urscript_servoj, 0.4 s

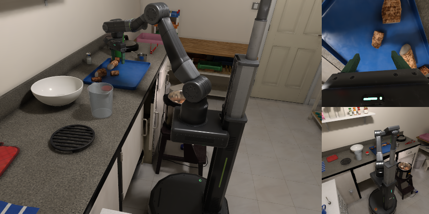R joints 28 46 55 0 78 -85, 574 -353 1096, -1 0 -100, 83 -55 -1, 85. Torso joints 530. Base. Camera 154 1137 1640, 7 -86 -50, -99 -11 6
servoj([0.4949, 0.8116, 0.9658, -0.0041, 1.3691, -1.4794])
rq_move(57)
set_torso([0.530])
set_base([0.000, 0.000, 0.0000])

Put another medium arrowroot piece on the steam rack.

servoj([0.3766, 0.9502, 0.7299, 0.0000, 1.4625, -1.3729])
set_base([0.000, 0.000, 0.0001])
